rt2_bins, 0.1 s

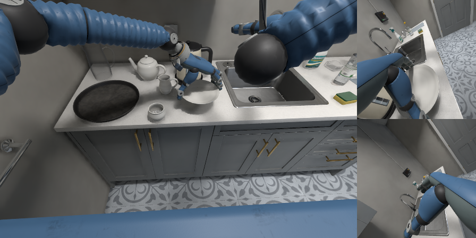R 626 -310 424, 97 -3 -24, -3 -100 0, 154, tips 26 -17 196, 37 167 199, 7 168 200, -22 168 194. L 751 -148 89, 2 -2 -100, -31 95 -3, 154, tips 26 32 186, 37 -186 187, 7 -184 189, -22 -179 188. Camera 101 -7 602, 68 -4 -73, -5 -100 0

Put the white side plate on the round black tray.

0 128 128 128 128 128 128 0 128 128 128 128 128 128 128 128 128 128 128 128 128 128 128 128 128 128 0 128 127 128 128 128 128 128 129 128 128 128 128
